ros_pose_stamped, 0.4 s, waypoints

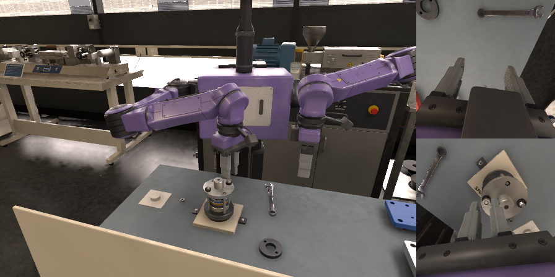R 401 -53 151, 0 0 -100, 73 -68 0, 19. L 397 157 171, 0 0 -100, -96 26 0, 70. Base. Camera 1064 -57 557, -91 -7 -41, -7 100 -2
right_pose: {position: {x: 0.4013, y: -0.0525, z: 0.1515}, orientation: {x: 0.918, y: 0.397, z: 0.000, w: 0.001}}
right_gripper: {position: 0.0191}
left_pose: {position: {x: 0.3967, y: 0.1569, z: 0.1709}, orientation: {x: 0.607, y: -0.794, z: 0.000, w: 0.001}}
left_gripper: {position: 0.0697}
base: {forward: 0.0000, left: 0.0000, turn_left: 0.000}

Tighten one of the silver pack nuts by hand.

right_pose: {position: {x: 0.4014, y: -0.0523, z: 0.1359}, orientation: {x: 0.630, y: 0.776, z: 0.000, w: 0.000}}
left_pose: {position: {x: 0.3967, y: 0.1567, z: 0.1708}, orientation: {x: 0.608, y: -0.794, z: 0.000, w: 0.001}}
